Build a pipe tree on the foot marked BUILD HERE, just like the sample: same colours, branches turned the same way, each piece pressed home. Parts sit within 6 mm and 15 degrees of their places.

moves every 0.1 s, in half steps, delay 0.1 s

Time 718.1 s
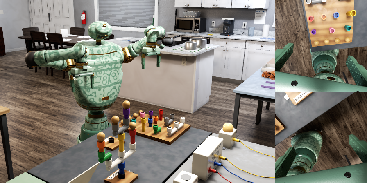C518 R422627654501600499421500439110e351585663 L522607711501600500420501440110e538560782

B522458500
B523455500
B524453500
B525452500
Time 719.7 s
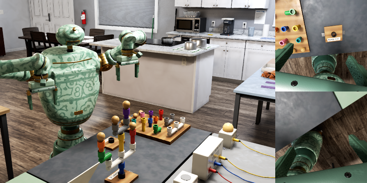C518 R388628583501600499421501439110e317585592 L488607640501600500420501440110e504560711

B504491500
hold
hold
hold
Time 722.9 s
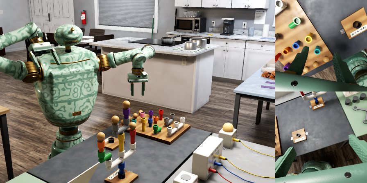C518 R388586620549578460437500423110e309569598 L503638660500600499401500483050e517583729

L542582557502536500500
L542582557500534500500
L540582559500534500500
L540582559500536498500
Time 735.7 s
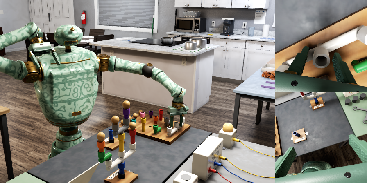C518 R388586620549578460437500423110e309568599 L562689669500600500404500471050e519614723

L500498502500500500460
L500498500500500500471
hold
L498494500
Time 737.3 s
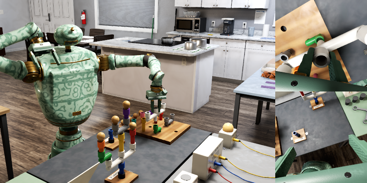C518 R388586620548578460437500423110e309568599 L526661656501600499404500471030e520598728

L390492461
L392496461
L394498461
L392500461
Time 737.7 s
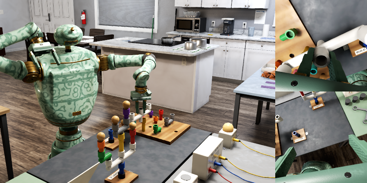C518 R388586620548578460437500423110e309568599 L504660647500600500404500471030e519596719

L392502461
L392504461
L394508463
L398510465500498502500
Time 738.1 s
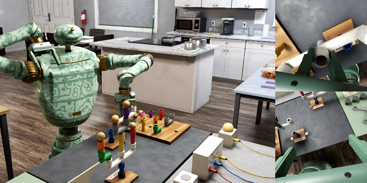C518 R388586620548578460437500423110e309568599 L482661639501600500404501471030e514593704

L414512470
L435512476
L465508488
hold
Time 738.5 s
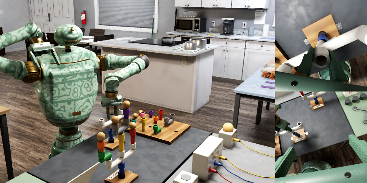C518 R387586620549578460437500423110e309568599 L466663633500600501405500470030e508593690

hold
hold
hold
hold
L500504500
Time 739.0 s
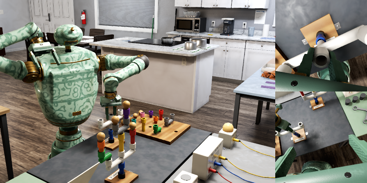C518 R388586620549578460437500423110e309568599 L465663633500600500405500470030e507593690

L500510500
L498514502
L500514502
L500512502
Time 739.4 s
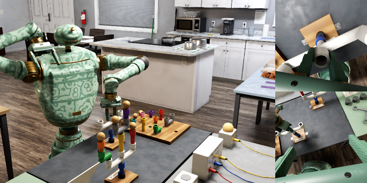C518 R388586620549578460437500423110e309568599 L465665633500600500405500470030e507594689

L500512500
hold
hold
hold
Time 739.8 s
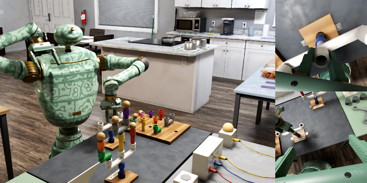C518 R388586620549578460437500423110e309568599 L465668633500600500405500470030e507596689

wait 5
L500508500
L500518500
L498526502
L498526502
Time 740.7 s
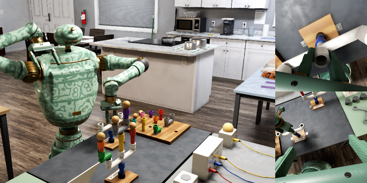C518 R388586620549578460437500423110e309568599 L465670633500600500405500470030e507597689

L500522502
L500524500
L500526500
L500524500
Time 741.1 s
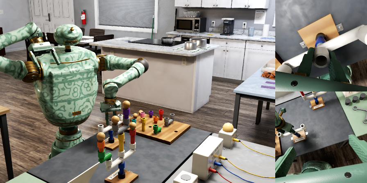C518 R387586621549578460437500423110e309568599 L465672633501600500405500470030e507599688

L500512500
L500502500
L500496500
L500492500
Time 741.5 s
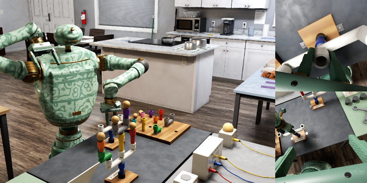C518 R387586620549578460437500423110e309569599 L465672633501600500405501470030e507599688

hold
hold
L500498502500500500500
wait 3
L500498500500500500521
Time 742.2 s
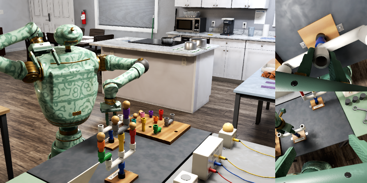C518 R388586620549578460437500423110e309568599 L465672633501600500405500470030e507599689

hold
hold
hold
L500498502
L500474502500502500500
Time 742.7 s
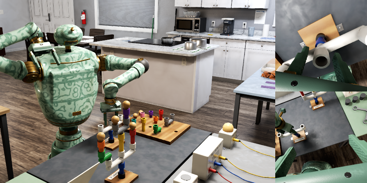C518 R388586620549578460437500423110e309568599 L465672633501600500405500470051e507599689

L504444502500504500500
L523426510500512500500
L549426523500524500500
L574448537500530502500
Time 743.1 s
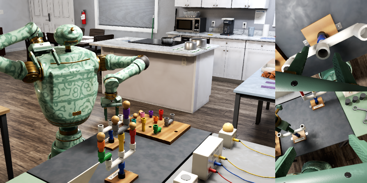C518 R387586620549578460437500423110e309568599 L467663634501600500403500474051e508593691

L591476544500532500500
L597500548502532500500
L597514548502532500500
L595522546500532498500
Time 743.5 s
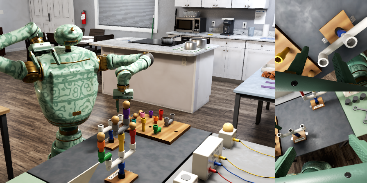C518 R388586620549578460437500423110e309568599 L485656642500600500400500496051e515593707

L595530546500532498500
L595534546500532498500
L591538546500532500500
L589540546500532500500
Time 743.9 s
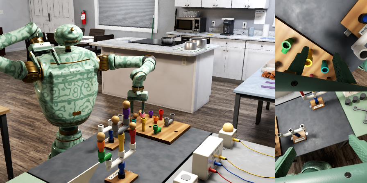C518 R388586620549578460437500423110e309568599 L505662652500600500402500519051e519600722

L589542544500532498500
L589546544498532498500
L587550542498530498500
L572546537500524498500
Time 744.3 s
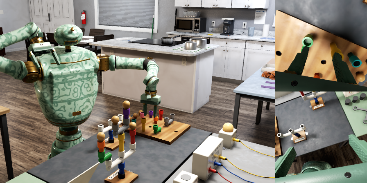C518 R388586620549578460437500423110e309568599 L523671661499600500409500542051e520606733

L554538528500518498500
L531524516500510498500
hold
hold
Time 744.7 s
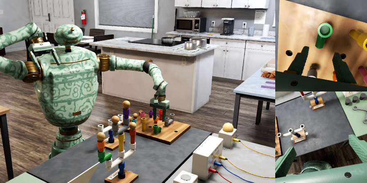C518 R388586620549578460437500423110e309568599 L535679667500600500416500553051e520610736

hold
hold
hold
L502520498500502500500
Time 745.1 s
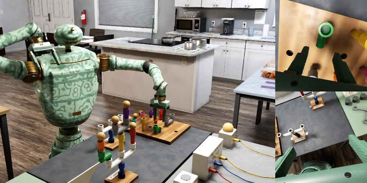C518 R388586620549578460437500423110e309568599 L535679667500600500416500554051e520610736

L502542498
L502556500500502502500
L502558502
L498556502
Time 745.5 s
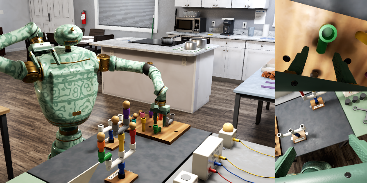C518 R388586620549578460437500423110e309568599 L536688667499600500416499555051e519614735

L498546500
L500526500
L500508500
hold
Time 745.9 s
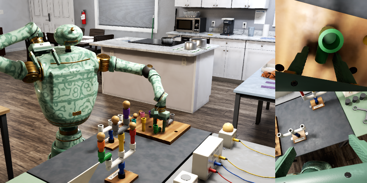C518 R388586620549578460437500423110e309568599 L536696667499600500416499555051e519618733

L500498502500500498460
L500500500500500498460
L498500500500500500467
hold
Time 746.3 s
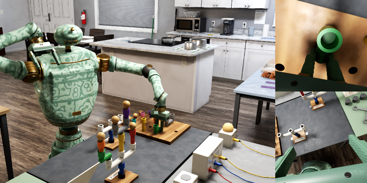C518 R388586620549578460437500423110e309568599 L536696667500600500416500555022e519618733

L498494500
L498470500
L496442498
L479422487
L458416473498500502500e506458494
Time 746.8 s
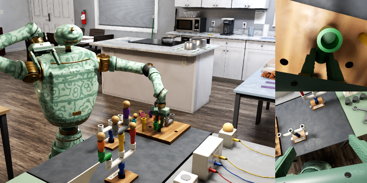C518 R388586620549578460437500423110e309568599 L535688667500600500416500555022e519616734

L440422462e505462482
L427434455
L419444449500500502500
L417450447
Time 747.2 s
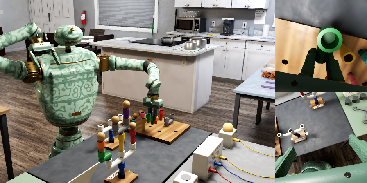C518 R388586620549578460437500423110e309569599 L522673659500600499416500555022e520609731

L415456446
L413460446498500502500
L411464446
L411466444
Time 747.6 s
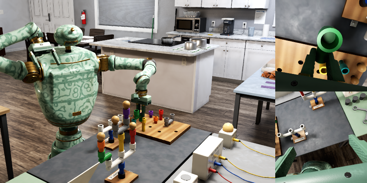C518 R388586620548578460437500423110e309569599 L505664647499600498416500554022e519604720

L409470444
L409470444498500502500
L409472444
L409474444
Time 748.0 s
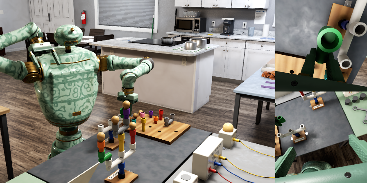C518 R388586620548578460437500423110e309569599 L486658635499600498416500554022e515599705

L409478444498500502500
L409480444
L409484444
L411490444498500502500
